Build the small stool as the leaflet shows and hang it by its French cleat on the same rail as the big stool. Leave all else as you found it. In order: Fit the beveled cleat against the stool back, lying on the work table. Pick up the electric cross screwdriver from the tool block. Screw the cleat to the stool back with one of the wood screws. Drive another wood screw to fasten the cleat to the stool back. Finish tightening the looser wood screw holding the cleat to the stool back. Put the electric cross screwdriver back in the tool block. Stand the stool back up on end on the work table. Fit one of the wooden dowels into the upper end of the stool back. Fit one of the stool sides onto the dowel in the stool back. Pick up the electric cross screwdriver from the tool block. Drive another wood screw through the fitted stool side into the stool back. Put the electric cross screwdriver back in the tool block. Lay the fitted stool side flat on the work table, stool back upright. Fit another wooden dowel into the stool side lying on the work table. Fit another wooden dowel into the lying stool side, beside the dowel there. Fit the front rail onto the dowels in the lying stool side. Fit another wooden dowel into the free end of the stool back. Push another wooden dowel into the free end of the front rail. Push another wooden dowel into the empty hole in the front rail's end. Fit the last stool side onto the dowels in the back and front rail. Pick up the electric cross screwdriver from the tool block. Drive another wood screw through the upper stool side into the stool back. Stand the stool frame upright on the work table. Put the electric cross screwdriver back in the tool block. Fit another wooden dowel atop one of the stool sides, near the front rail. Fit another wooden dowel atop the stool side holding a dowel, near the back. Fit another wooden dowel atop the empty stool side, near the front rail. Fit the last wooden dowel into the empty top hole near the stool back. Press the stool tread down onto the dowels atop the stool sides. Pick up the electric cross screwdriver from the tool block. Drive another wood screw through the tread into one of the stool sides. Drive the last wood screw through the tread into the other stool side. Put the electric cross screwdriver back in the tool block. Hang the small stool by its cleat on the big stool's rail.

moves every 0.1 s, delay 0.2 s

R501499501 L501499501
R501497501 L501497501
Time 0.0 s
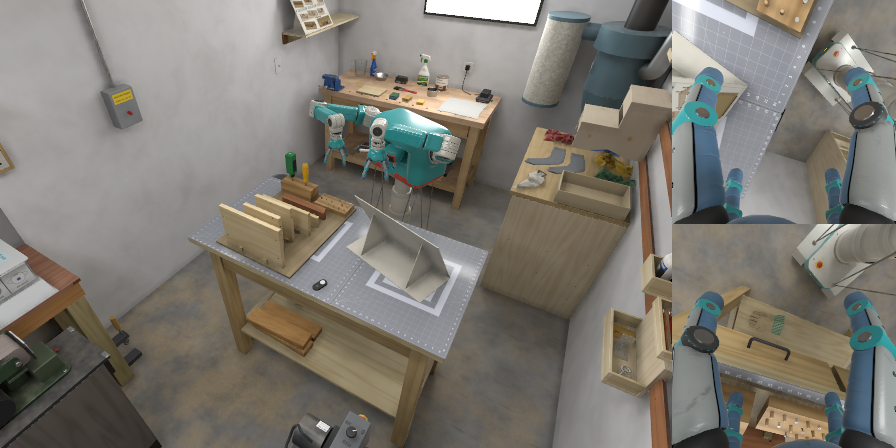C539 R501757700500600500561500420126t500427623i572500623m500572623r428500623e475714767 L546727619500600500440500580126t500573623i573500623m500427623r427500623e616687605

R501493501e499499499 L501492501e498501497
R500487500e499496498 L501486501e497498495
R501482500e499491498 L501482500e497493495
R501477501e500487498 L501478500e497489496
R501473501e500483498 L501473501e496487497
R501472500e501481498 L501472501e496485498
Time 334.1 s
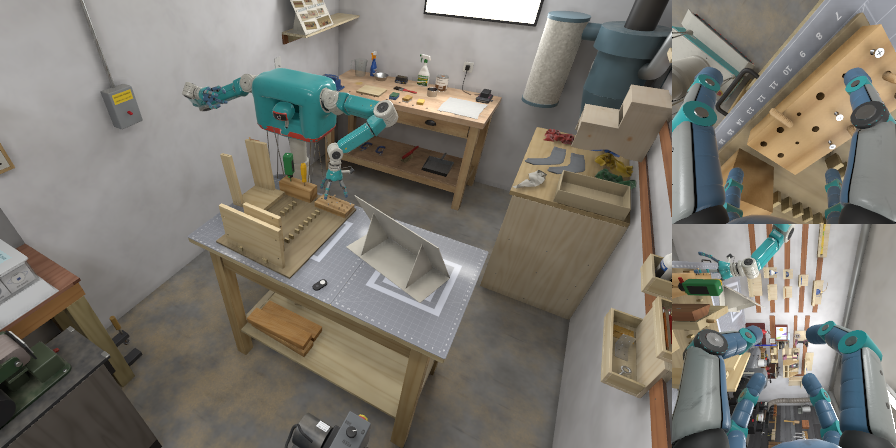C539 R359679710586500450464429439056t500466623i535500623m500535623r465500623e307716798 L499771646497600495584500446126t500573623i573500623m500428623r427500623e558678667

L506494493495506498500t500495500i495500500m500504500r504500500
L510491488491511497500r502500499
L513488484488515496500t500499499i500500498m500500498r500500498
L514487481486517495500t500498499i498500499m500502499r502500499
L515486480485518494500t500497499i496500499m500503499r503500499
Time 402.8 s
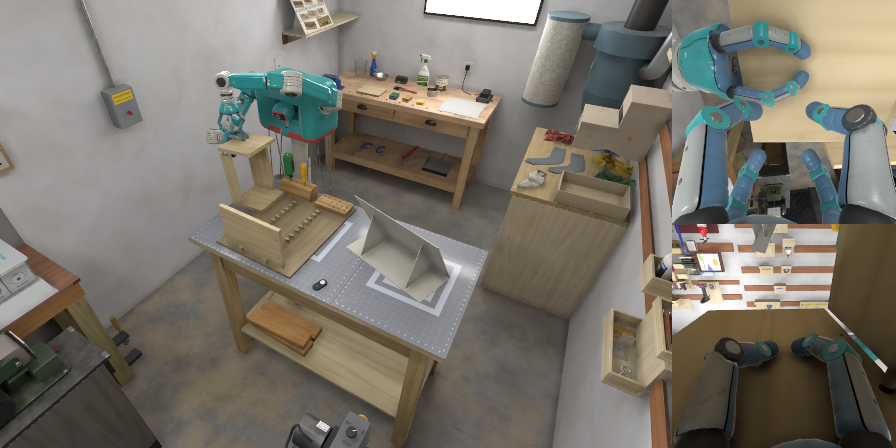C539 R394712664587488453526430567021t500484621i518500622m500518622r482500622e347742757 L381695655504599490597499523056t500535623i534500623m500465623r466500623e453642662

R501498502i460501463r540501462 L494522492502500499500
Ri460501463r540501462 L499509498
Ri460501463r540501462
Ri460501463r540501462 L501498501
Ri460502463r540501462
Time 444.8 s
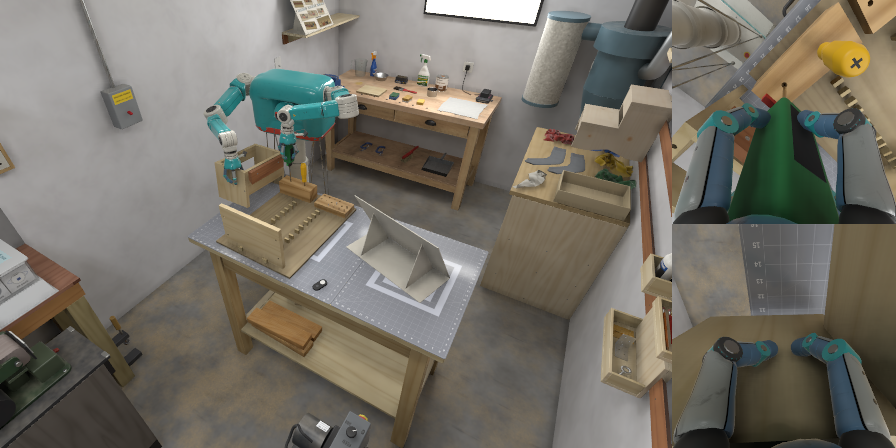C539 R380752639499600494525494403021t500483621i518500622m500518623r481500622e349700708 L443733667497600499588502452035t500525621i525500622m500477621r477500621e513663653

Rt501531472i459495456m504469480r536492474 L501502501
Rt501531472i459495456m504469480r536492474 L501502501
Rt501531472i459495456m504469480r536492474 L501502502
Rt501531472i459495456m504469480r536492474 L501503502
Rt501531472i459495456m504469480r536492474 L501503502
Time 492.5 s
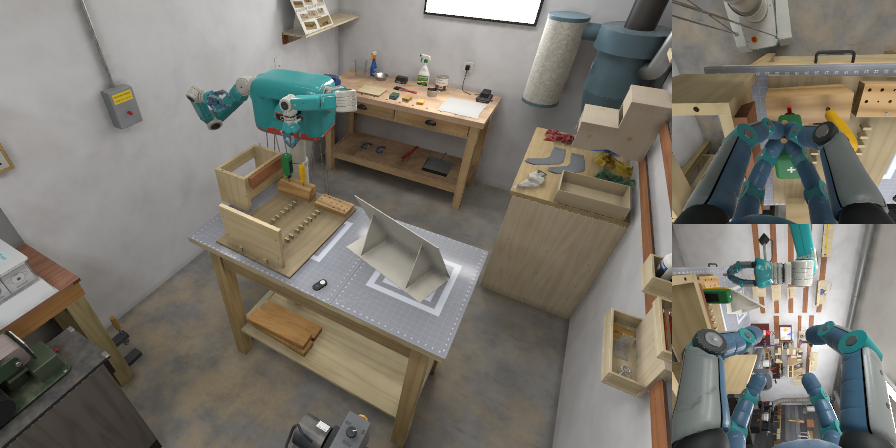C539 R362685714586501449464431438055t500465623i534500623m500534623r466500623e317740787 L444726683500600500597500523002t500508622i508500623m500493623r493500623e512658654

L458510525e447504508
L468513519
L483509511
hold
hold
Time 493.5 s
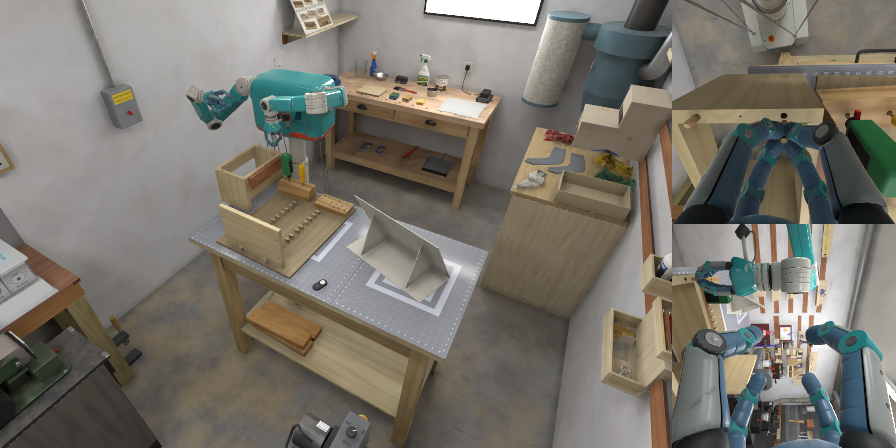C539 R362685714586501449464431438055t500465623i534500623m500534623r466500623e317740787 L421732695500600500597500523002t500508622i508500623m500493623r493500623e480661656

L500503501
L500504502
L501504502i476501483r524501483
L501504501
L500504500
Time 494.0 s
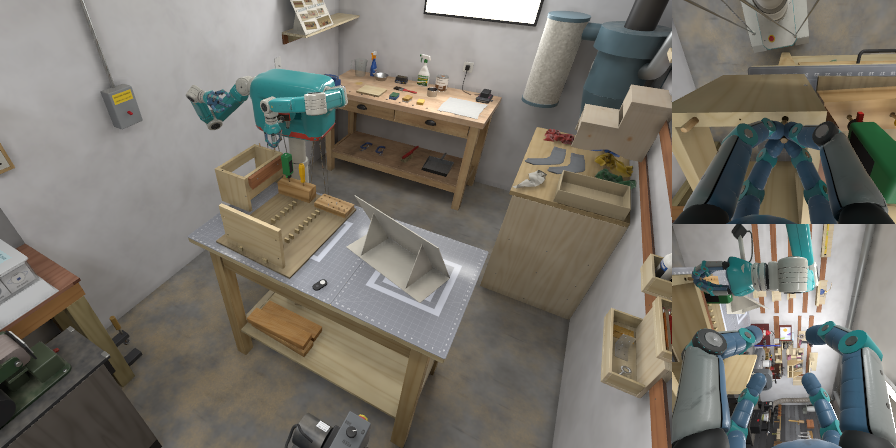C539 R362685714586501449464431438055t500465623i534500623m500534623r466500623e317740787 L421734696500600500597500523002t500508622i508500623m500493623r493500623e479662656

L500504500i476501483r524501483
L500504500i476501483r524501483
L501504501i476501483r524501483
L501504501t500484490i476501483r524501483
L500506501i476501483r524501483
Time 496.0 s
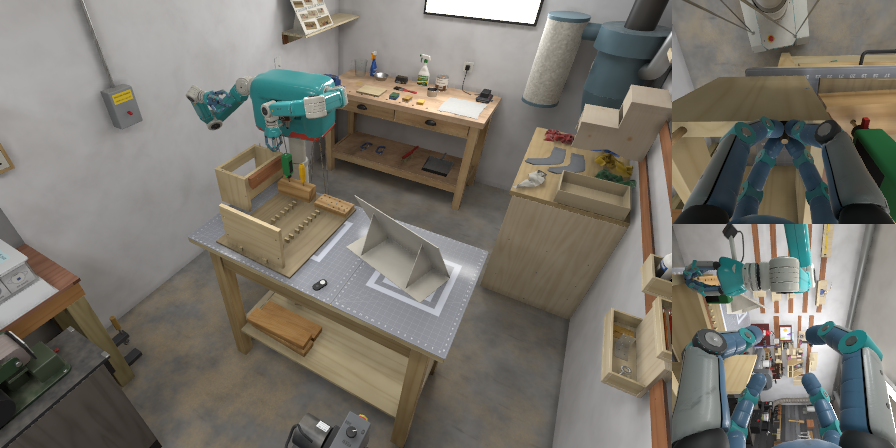C539 R362685714586501449464431438055t500465623i534500623m500534623r466500623e317740787 L421738696500600500597500523007t500511623i510500623m500491623r490500623e478665656

L536481481t500502501m500496501
L547487474i504500501r496500501e558491493
L552490471t500502501m500497501e565493497
L553491471t500502500m500498500r498500500e569498502
L552492472i501500500e568499509
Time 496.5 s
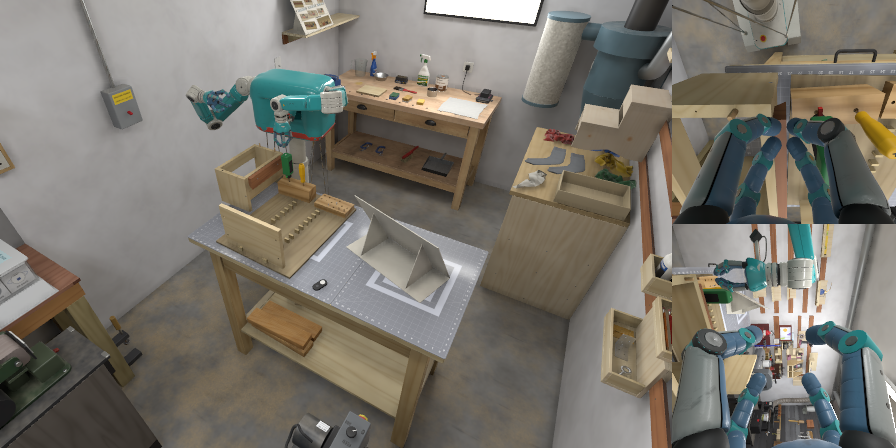C539 R362685714586501449464431438055t500465623i534500623m500534623r466500623e317740787 L437728686499600500597501523013t500513623i513500623m500487623r487500623e496659654

L551494471i501500500r499500500
L549498470t500501500i501500500m500499500r499500500
L545504468i501500500m500499500
L542510466
L538517464
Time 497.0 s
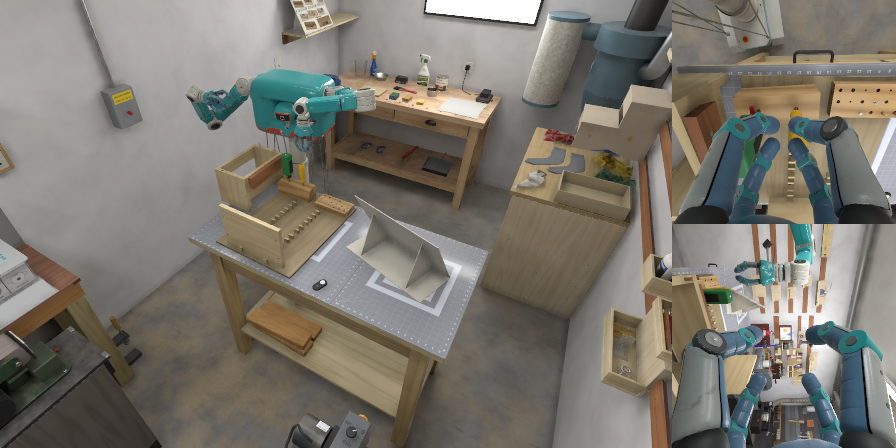C539 R362685714586501449464431438055t500465623i534500623m500534623r466500623e317740787 L465726670499600500597501523017t500515623i515500623m500485623r485500623e533659660

L534523463t500501500i501500500m500499500r499500500
L531529462e516511509
L529533461
L528534460
L528534460i501500500m500499500r499500500
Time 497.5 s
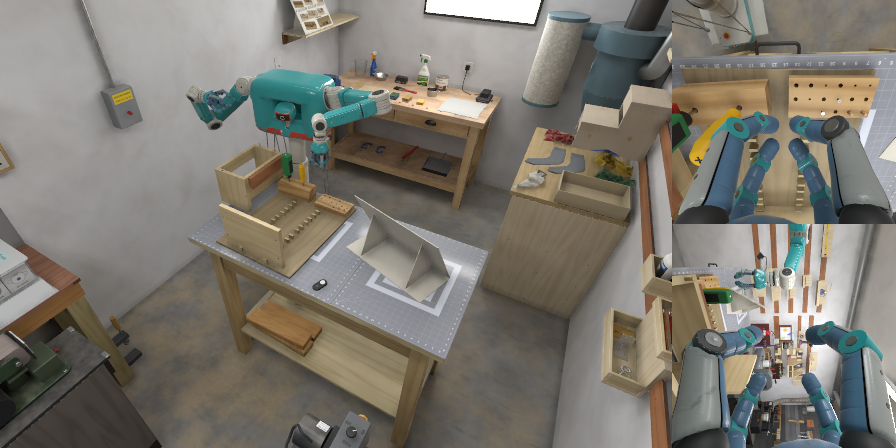C539 R362685714586501449464431438055t500465623i534500623m500534623r466500623e317740787 L484738650500600500597500523019t500516623i516500623m500484623r484500623e551665668

L528534460
L528533462
L525530466
L521525471
L515517480
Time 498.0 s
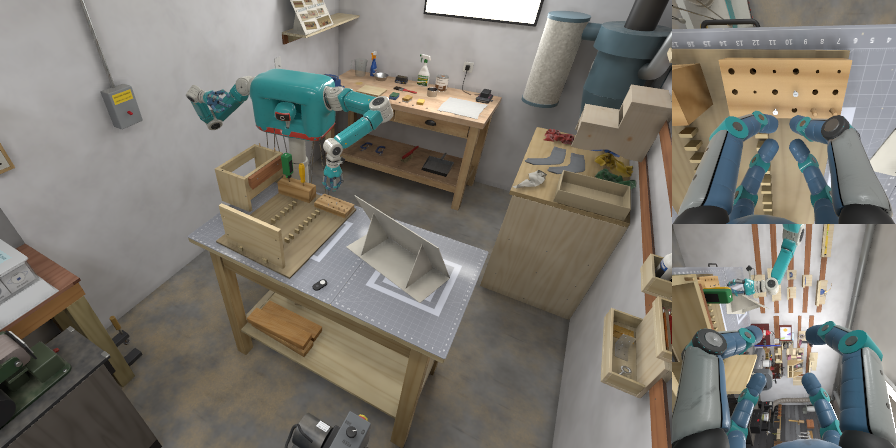C539 R362685714586501449464431438055t500465623i534500623m500534623r466500623e317740787 L499757629500600501597500523020t500516623i517500623m500483623r483500623e553673668

L509509488
L504503495
hold
L501499500
hold
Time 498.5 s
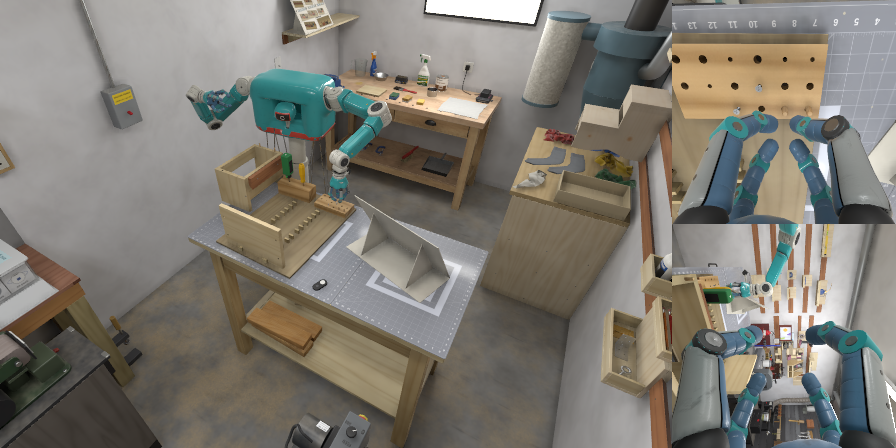C539 R362685714586501449464431438055t500465623i534500623m500534623r466500623e317740787 L505765621500600500597500523020t500516623i517500623m500483623r483500623e551678666

L500500501
L500505501e497499498
L500513500
L500520499
L500525500
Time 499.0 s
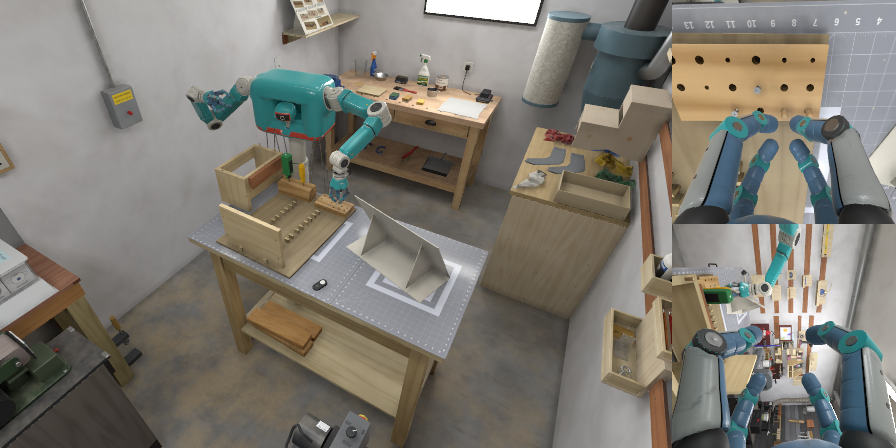C539 R362685714586501449464431438055t500465623i534500623m500534623r466500623e317740787 L505767621500600500597500523020t500516623i517500623m500483623r483500623e551678666

L501521500
L500514501
L501506501
L500501501
hold
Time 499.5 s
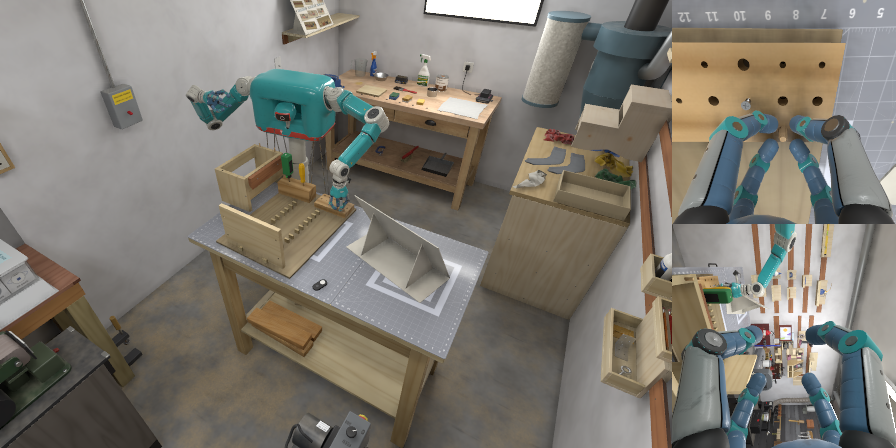C539 R362685714586501449464431438055t500465623i534500623m500534623r466500623e316740787 L505777620500600500597500523020t500516623i517500623m500483623r483500623e548684664

Lt500496500i496500500m500504500r503500500
Lt500495500i495500500m500505500r504500500
Lt500495500m500505500r504500500
Lt500495500i495500500m500505500r505500500
Lt500495500i495500500m500505500r505500500
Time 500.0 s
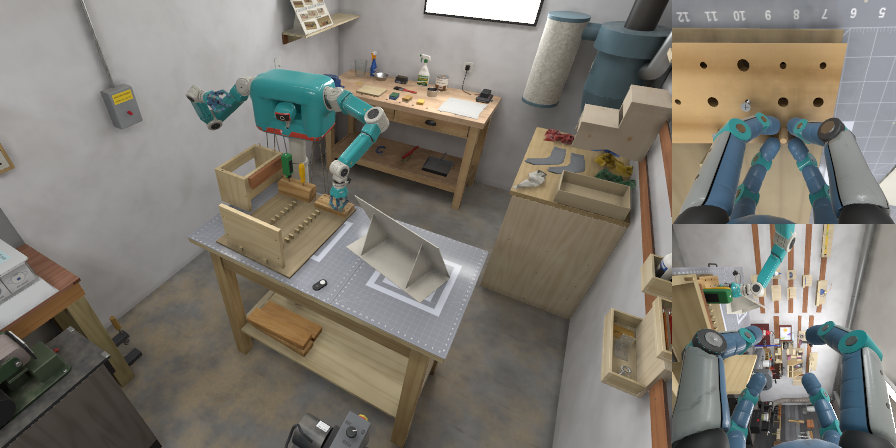C539 R362685714586501449464431438055t500465623i534500623m500534623r466500623e316740787 L505777620500600500597500523013t500513623i513500623m500486623r486500623e548684663

Lt500495500i495500500m500505500r505500500
Lt500498500i495500500m500500499r505500500
Li498500499m500502499r502500500
Lt500492495i489500493m500512493r510500494
Lt500485491i480500487m500522487r519500487
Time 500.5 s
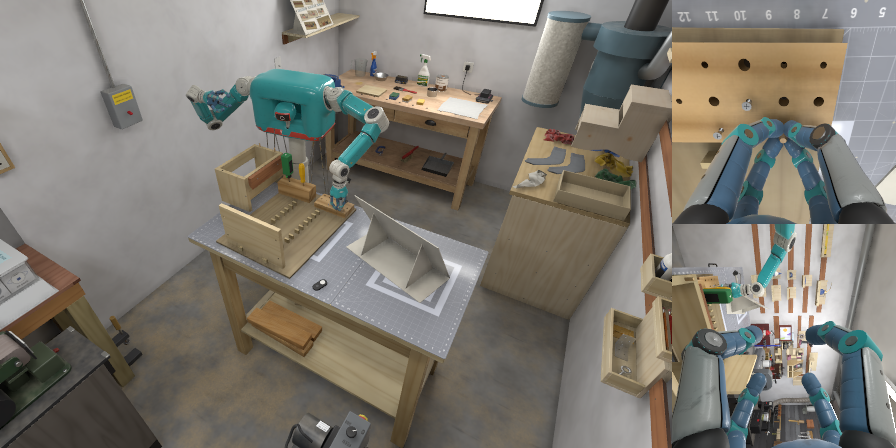C539 R362685714586501449464431438055t500465623i534500623m500534623r466500623e317740787 L505777620500600500597500523006t500508624i509500624m500489624r491500624e548684664

Lt500482487i475500481m500527481r525500481
Lt500483488m500526482r524500482
Lr523500483
Lt500484489i476500483
hold
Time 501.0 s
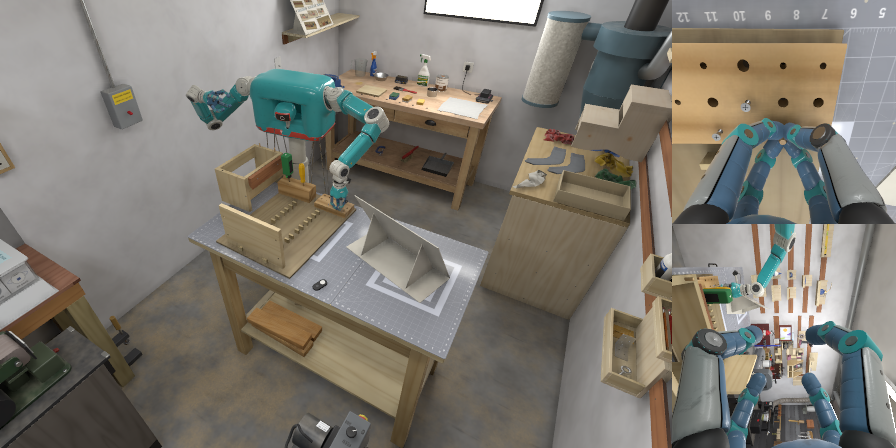C539 R362685714586501449464431438055t500465623i534500623m500534623r466500623e317740787 L505777620500600500597500523002t500506622i507500622m500491623r492500622e548684663

hold
L500492500
L500484500
L497473501500499500500
L491465501500498500500
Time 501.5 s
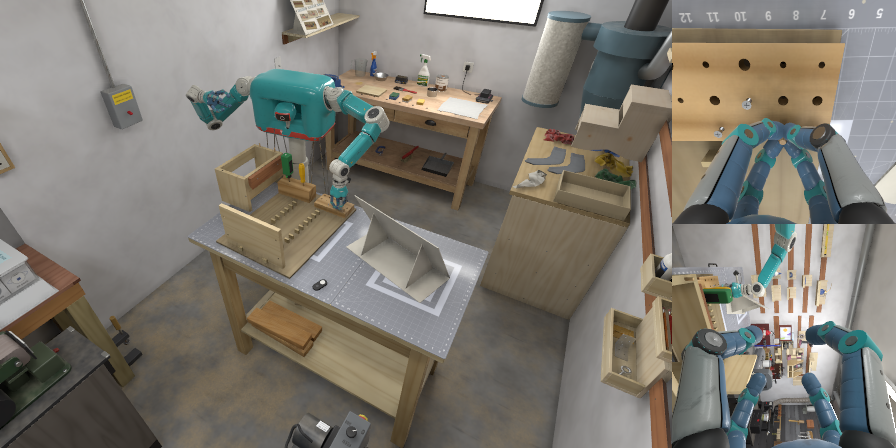C539 R362685714586501449464431438055t500465623i534500623m500534623r466500623e317740787 L505776620500600500597500523002t500506622i507500622m500491623r492500622e548684664

L477466501500496500500
L463470500500494500500
L453473500500493500500e475492485
L449474500500493500500e469492483
L447475500500493500500e465493483
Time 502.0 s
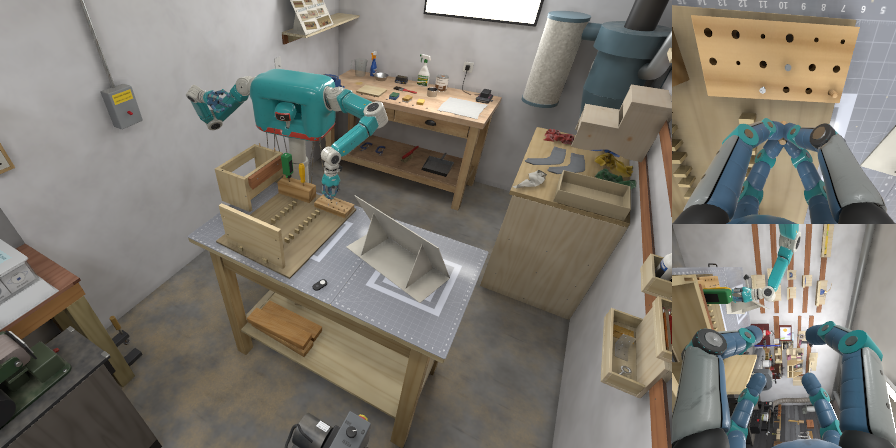C539 R362685714586501449464431438055t500465623i534500623m500534623r466500623e317740787 L493760620500600500595500530002t500506622i507500622m500491623r492500622e546678663

L448475501500492500500
L448475501500492500500
L448475500500492500500
L447475500500492500500
L447475501500492501500t500484490i477499484r524499483
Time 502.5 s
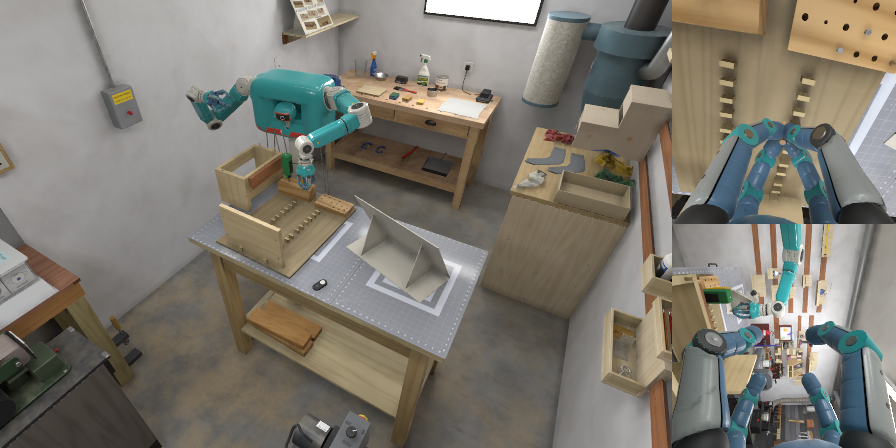C539 R362685714586501449464431438055t500465623i534500623m500534623r466500623e317740787 L464747620501600500590500543002t500506622i507500622m500491623r492500622e528674654

L448475501500492501500i477499484r524499483e455491496
L449474500500492500500i477499483r524499482
L448474501500493500500i476499483m500526481r524499482
L449477501500493500500i476499483r524499482
L457484501499493500500i476499483r524499482
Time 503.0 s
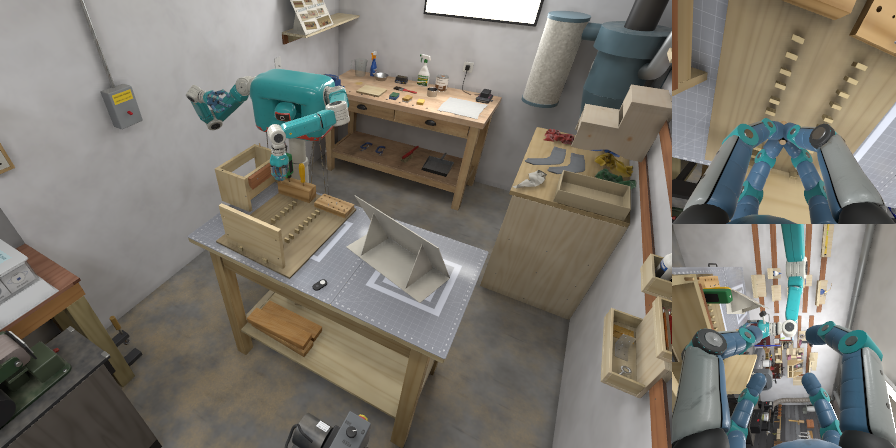C539 R362685714586501449464431438055t500465623i534500623m500534623r466500623e317740787 L436733619500600500583499556002t500506623i507500623m500491623r492500622e503671651

L468492501499495500500i477499483r524499482
L482497501i477499483r524499482
L495498501500499501500i476499483r524499482
Li476498483r524498482
Li477498483r524498482
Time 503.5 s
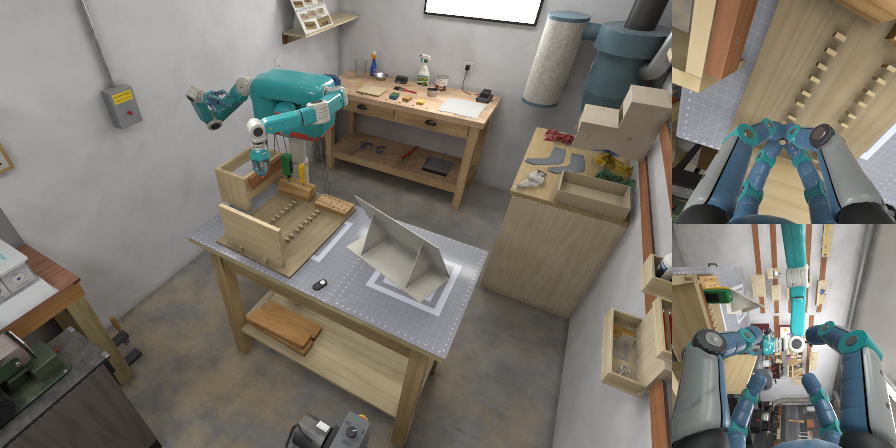C539 R362685714586501449464431438055t500465623i534500623m500534623r466500623e317740787 L418728619501600500577500563002t500506623i507500623m500491623r492500622e482671654

Li477498483r524498482
Li477498483r524498482
Li477498483r524498482 B500500496
L501499500i477498483r524498482 B499500486
Li477498483r524498482 B497500470
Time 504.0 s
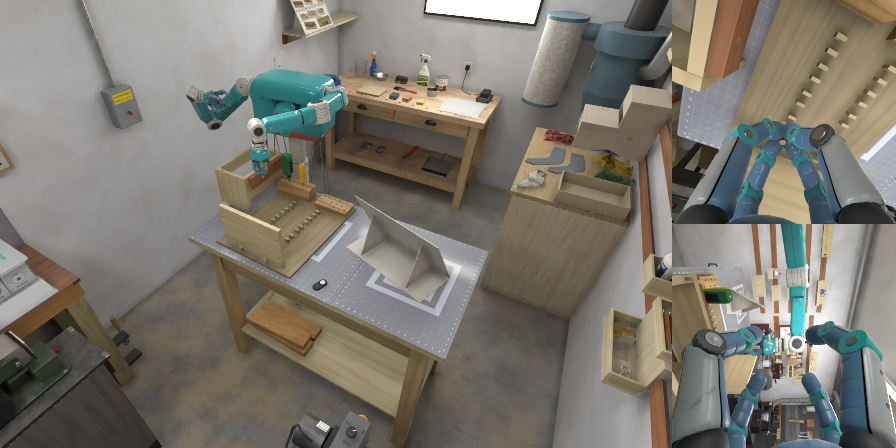C539 R362685714586501449464431438055t500465623i534500623m500534623r466500623e317740787 L418728619500600500577500564002t500506623i507500622m500491623r492500622e482671654

L499498503i477498483r524498482 B496499454
R500499504 Li477498483r524498482 B495498443
R499499502 Li477498483r524498482 B494496435
L499500499i477498483r524498482 B494495428
Li477498483r524498482 B494493424
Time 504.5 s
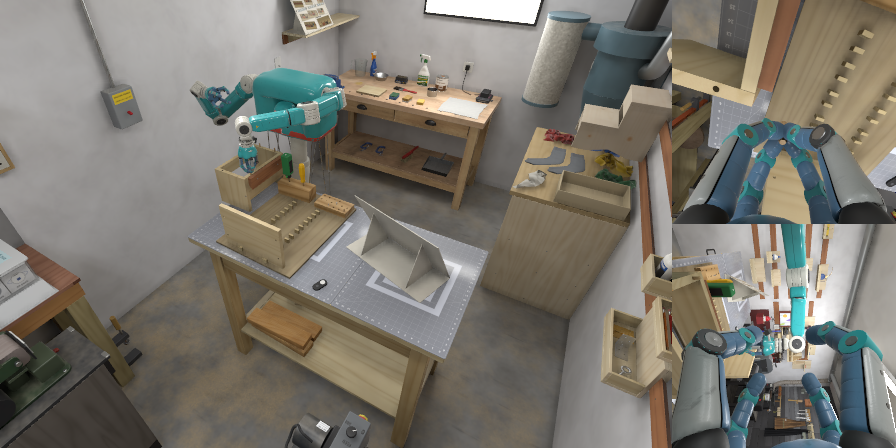C539 R358685727578501438456431443055t500465623i534500623m500534623r466500623e322740803 L401728625500600500585500553002t500506623i507500622m500491623r492500622e471671651

Li477498483r524498482 B494491427
L500498501i477498483r524498482 B495488432
Li477498483r524498482 B496486440
L500499500i477498483r524498482 B496484454
Li477498483r524498482 B498483468
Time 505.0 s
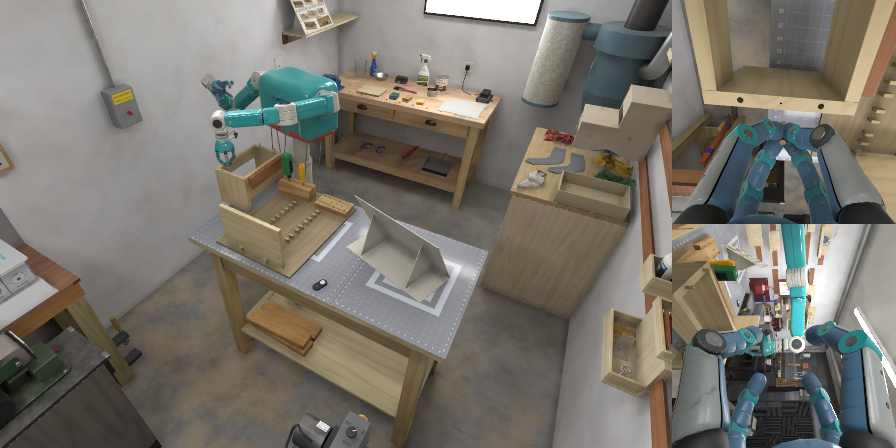C539 R355685749561501421443431455055t500465623i534500623m500534623r466500623e339740832 L372728640500600500595500531002t500506623i507500622m500491623r492500622e446671648

L502499499i477498483r524498482
Li477498483r524498482
L502499500i477497483r524498482
R501499500 Li477497483r524497482
Li477497483r524497482
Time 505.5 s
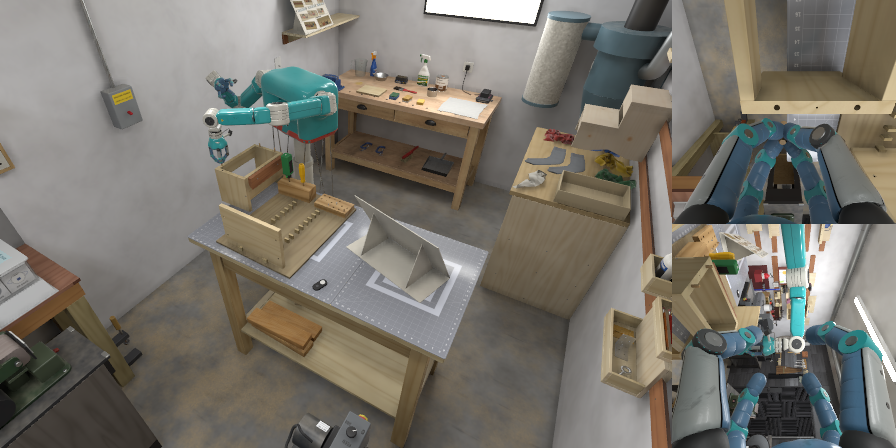C539 R356685756556501417440431459055t500465623i534500623m500534623r466500623e347740841 L365728646500600500597500524002t500506623i507500622m500491623r492500622e438671649

Li477497483r524497482
Li477497483r524497482
L501498500i477497483r524497482
Li477497483r524497482
Li477497483r524497482
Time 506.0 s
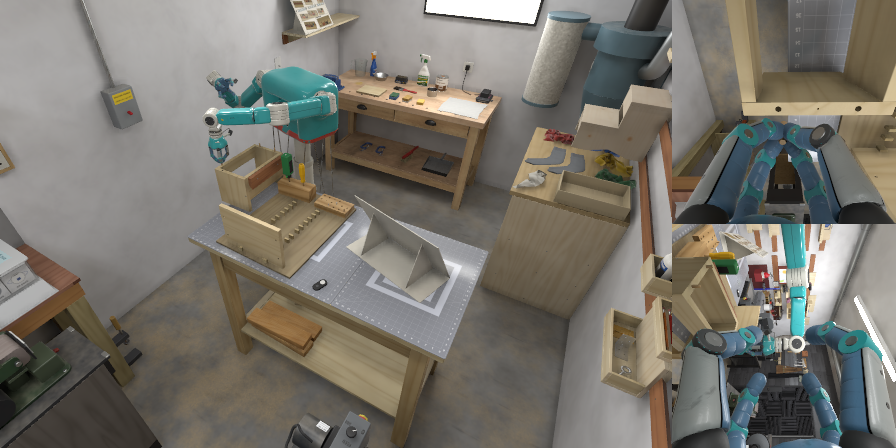C539 R356685756555501417440431460055t500465623i534500623m500534623r466500623e347740842 L365728646500600500597500524002t500506623i507500622m500491623r492500622e438671649

L500501501i477497483r524497482 B500500500
L498508504i477497483r524497482
L497513509i477497483r524497482
R501499500 L497510503i477497483r524497482
R498500497 L499505498i477497483r524497482
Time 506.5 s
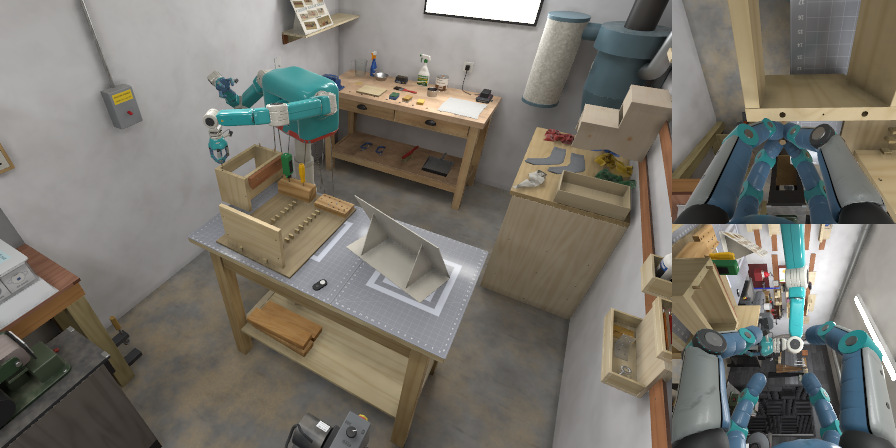C539 R357685758555501416440431460055t500465623i534500623m500534623r466500623e349740843 L365731649500600500597500523002t500506623i507500622m500491623r492500622e437672650

R500499498 Li477497483r524497482
Li477497483r524497482
R503498503 L502497503i477497483r524497482
L500497502i477497484r524497482
R500499501 L499500501i477497484r524497482
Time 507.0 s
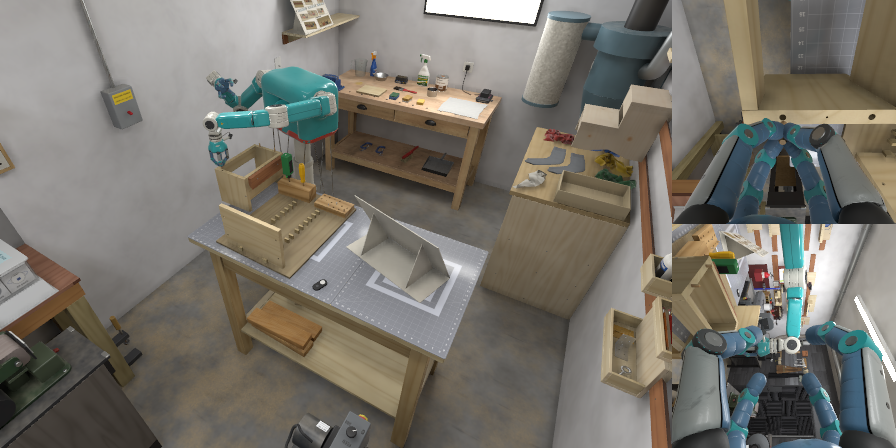C539 R356685756555501417440431460055t500465623i534500623m500534623r466500623e347740842 L364733647500600500597500524002t500506623i507500622m500491623r492500622e437673650

L499502501i477497484r524497482
L501503503i477497484r524497482
L501503503i477497484r524497482
L501504502i477496484r524497482
R500499501 L500505501i477496484r524497482
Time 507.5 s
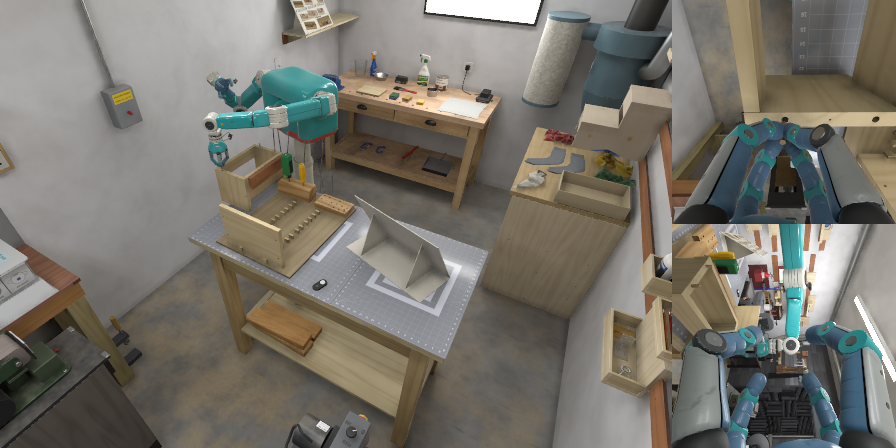C539 R356685756555501417440431460055t500465623i534500623m500534623r466500623e347740842 L364734648500600500597500524002t500506623i507500623m500491623r492500622e436674650

L500505500i477496484r524497482
L500504500t500485490i477496484r524496482
L500505501i477496483r524496482
L500508500i477496484r524496483
L500510500i477496484r524496483
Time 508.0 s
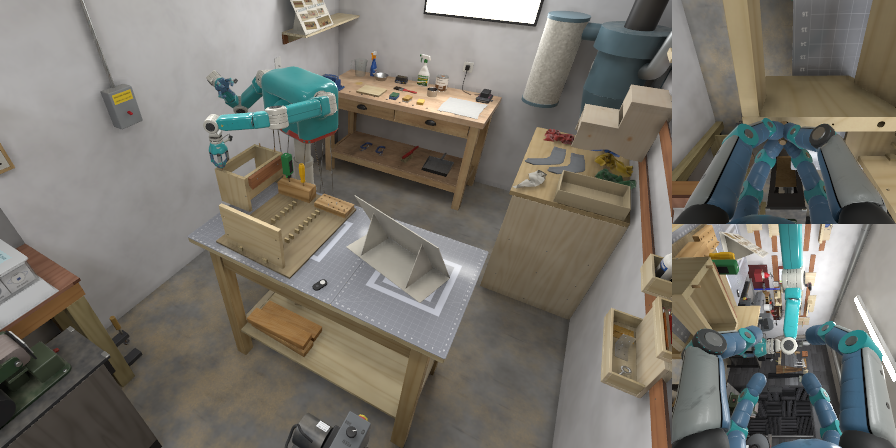C539 R356685757555501417440431460055t500465623i534500623m500534623r466500623e347740842 L364736648500600500597500524002t500506623i507500623m500491623r493500622e436675650

L500512500i477496484m500526482r524496482
L500514500t500483489i476500483r523500484
L501515499
L501514499
hold
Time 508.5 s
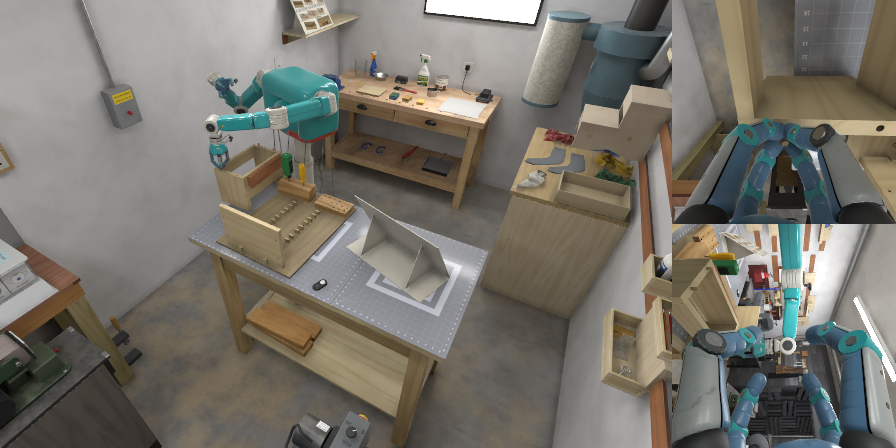C539 R356685757555501417440431460055t500465623i534500623m500534623r466500623e347740842 L363737649499600500597501524002t500507623i507500622m500491622r492500623e436676650

hold
hold
Lt500484489i478500484m500524483r524500483
L500502500t500492495i489500493m500512493r512500493
L500500500t500501500i500500501m500500501r500500501
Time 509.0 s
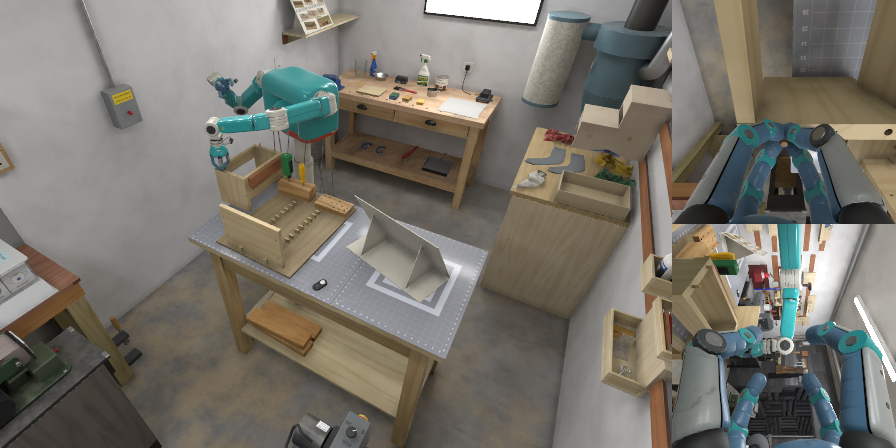C539 R356685757555501417440431460055t500465623i534500623m500534623r466500623e347740842 L364739648500600500597501524001t500506623i506500622m500492623r491500623e436677650

L500497500t500502500i501500500m500499500r499500500
L500493501t500502500i502500500m500497500r498500500
L501484500t500503499i503500499m500497499r497500499
L506475500i503500499m500497499r497500499
L523478496t500503500i503500500m500498500e522482484
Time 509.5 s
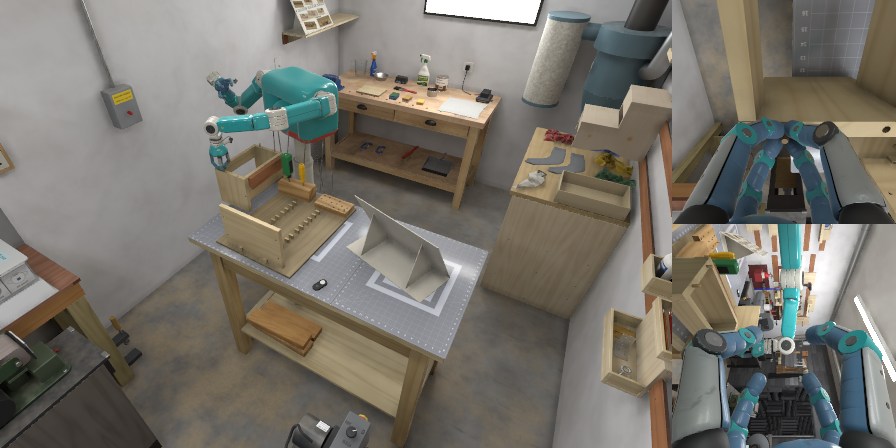C539 R356685756555501417440431460055t500465623i534500623m500534623r466500623e347740842 L364738648500600500597500524007t500510623i509500623m500489623r488500624e436677650

L541486491t500503501i503500501m500498501
L554494488i503500501
L559498488m500499500
L559501488t500501500
L558504488t500501500i502500500m500499500r499500500e554494482
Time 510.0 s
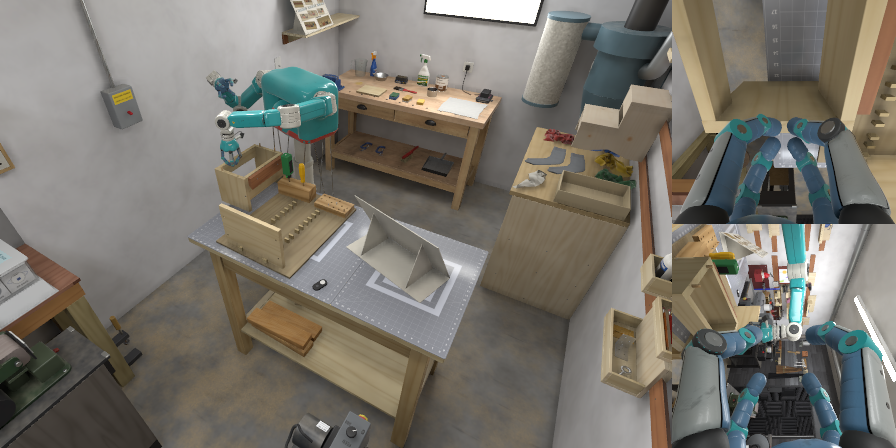C539 R356685756556501417440431459055t500465623i534500623m500534623r466500623e347740842 L382730644499600500597501524014t500514623i513500623m500486623r486500623e451669640

L558507488
L559510488
L558513488
L557515488t500501500m500499500
L557516488
